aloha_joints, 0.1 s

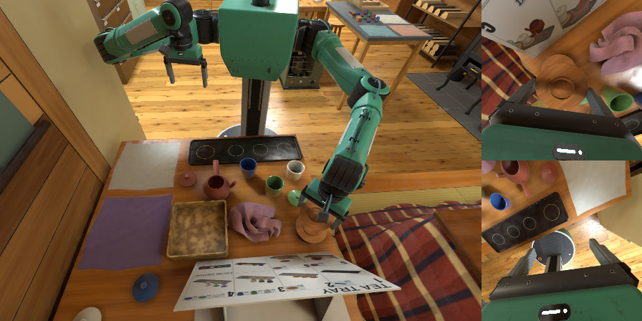R joints 89 45 -60 120 -76 115 -102, 460 -197 314, 0 0 -100, 0 -100 0, 110. L joints 84 27 -83 50 83 -90 -8, 787 292 113, -1 0 -100, -50 -87 0, 102. Torso joints 530. Base. Camera 1134 102 725, -64 -10 -76, -17 98 2
[1.471, 0.472, -1.444, 0.867, 1.452, -1.578, -0.135, 0.93, 1.545, 0.778, -1.052, 2.089, -1.327, 2.010, -1.781, 1.00, 0.530, 0.000, 0.000, 0.000]

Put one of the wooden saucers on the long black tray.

[1.481, 0.507, -1.433, 0.992, 1.456, -1.610, -0.046, 0.91, 1.546, 0.777, -1.052, 2.089, -1.326, 2.010, -1.781, 1.00, 0.529, 0.000, 0.000, 0.000]
